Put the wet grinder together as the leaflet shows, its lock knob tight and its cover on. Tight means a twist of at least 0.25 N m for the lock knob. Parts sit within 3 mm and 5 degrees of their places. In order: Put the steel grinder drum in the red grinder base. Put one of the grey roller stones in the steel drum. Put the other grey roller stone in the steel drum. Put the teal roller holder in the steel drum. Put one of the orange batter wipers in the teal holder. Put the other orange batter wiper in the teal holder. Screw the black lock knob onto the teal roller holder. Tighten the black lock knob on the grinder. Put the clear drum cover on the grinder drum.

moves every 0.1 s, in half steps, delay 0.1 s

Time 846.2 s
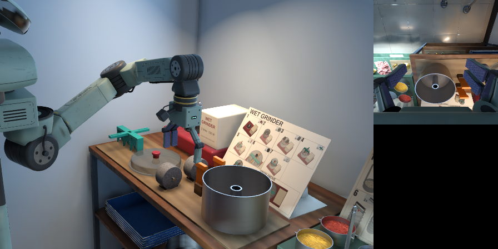C519 R501611505500600500443500582120e446574573

hold
B503502500
B510507500
B521513500
B532520500
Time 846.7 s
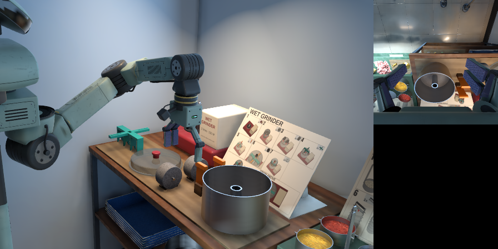C519 R503611509500600500443500582120e448573577

B541526500
B548530499
B554533499
B556535500
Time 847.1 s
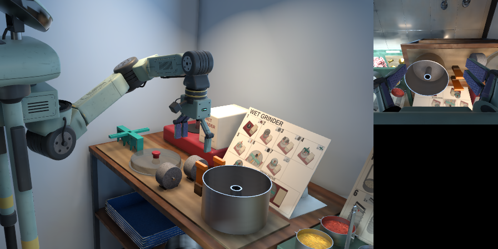C519 R510611527500600500443500582120e454573592

B557536500
B555535500
B552533499
B547529499
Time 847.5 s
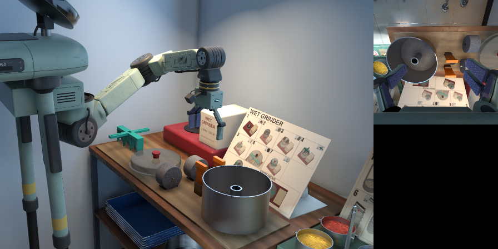C519 R521611553500600500443500582120e465574617

B539524500
B531519500
B520513500
B509506500
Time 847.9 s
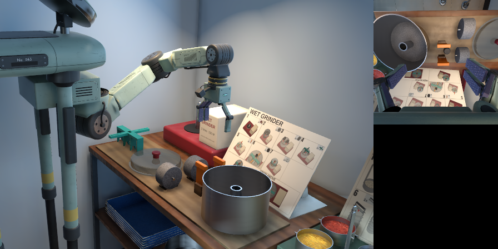C519 R529611570500600500443500582120e473574636

hold
hold
hold
hold
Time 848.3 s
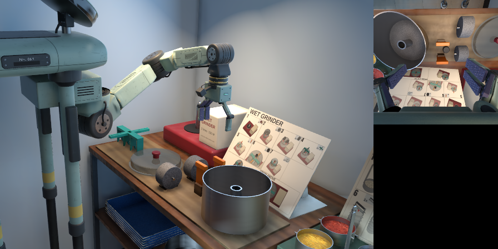C519 R529611570500600500443500582120e474574638

hold
E490510
E474526
E463537
E468532
